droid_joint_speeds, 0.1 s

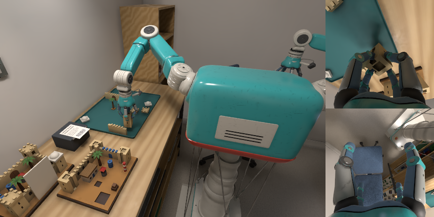R joints 94 75 -59 125 115 -99 -15, 345 -240 260, 0 0 -100, 0 100 0, 126, tips 0 -73 123, 72 0 123, 0 72 123, -72 0 123. L joints 109 60 109 141 87 63 111, 10 526 99, 0 0 -100, 28 -96 0, 28, tips 0 22 124, 18 0 122, 0 -19 123, -24 0 123. Torso joints 371. Base. Camera -661 158 632, 81 22 -54, 27 -96 1

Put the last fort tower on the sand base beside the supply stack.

[0.01, -0.01, 0.00, 0.00, 0.00, 0.00, 0.01, 0.00, 0.000, 0.000, 0.000, 0.000, 0.000, 0.000, 0.000, 0.000, 0.000, 0.000, 0.000, 0.000, 0.01, 0.50, -0.96, -0.20, -0.72, 0.49, -0.51, 0.90, 0.000, -0.010, -0.008, 0.000, 0.000, 0.000, 0.000, 0.009, 0.000, 0.000, 0.000, 0.000, 0.000, 0.000, 0.000, 0.00]
